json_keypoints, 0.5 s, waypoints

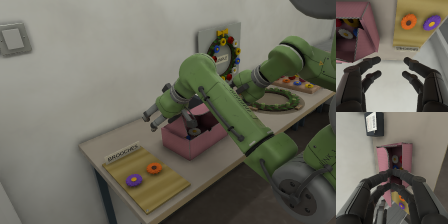R 418 -30 179, 72 0 -70, -70 1 -72, 0, tips 18 -4 146, 18 7 146, -18 3 146, -18 -9 146. L 519 167 163, 68 0 -73, -1 100 -1, 50, tips 18 33 147, 18 -33 146, -18 -33 146, -18 33 147. Base. Camera -17 548 516, 71 -55 -45, -64 -76 -8
{"right": {"points": [331.4, -30.3, 262.5, 424.5, -30.3, 186.1, 410.6, -30.2, 171.8], "thumb": [18.4, -4.4, 146.4], "index": [18.4, 7.4, 146.1], "middle": [-18.4, 3.0, 145.5], "ring": [-18.4, -8.8, 146.5]}, "left": {"points": [437.5, 166.5, 251.3, 518.7, 201.9, 163.0, 519.3, 131.7, 163.4], "thumb": [18.3, 33.3, 146.6], "index": [18.4, -32.9, 146.5], "middle": [-18.4, -32.9, 146.4], "ring": [-18.4, 32.6, 146.7]}, "base": [0.0, 0.0, 0.000]}

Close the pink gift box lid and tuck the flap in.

{"right": {"points": [333.0, -30.6, 261.5, 426.0, -30.6, 185.0, 412.1, -30.5, 170.7], "thumb": [18.3, 1.0, 143.8], "index": [18.4, -0.5, 142.6], "middle": [-18.4, -3.9, 142.1], "ring": [-18.4, 1.4, 142.1]}, "left": {"points": [568.2, 61.9, 283.6, 584.9, 96.7, 164.6, 584.1, 26.2, 164.8], "index": [18.4, -33.4, 146.4], "middle": [-18.4, -33.3, 146.4], "ring": [-18.4, 33.4, 146.6]}}
